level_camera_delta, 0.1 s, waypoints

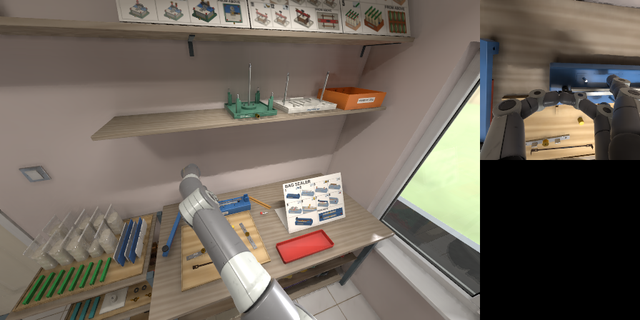R -236 799 713, 11 99 3, 95 -12 29, 0, tips 0 -13 157, 30 94 177, 0 7 159, -30 95 177. Base. Camera 886, 0 53 85, 100 0 0

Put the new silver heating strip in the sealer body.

R500507500500500500500t500503498i500500500m500494497r500500500 B500500501
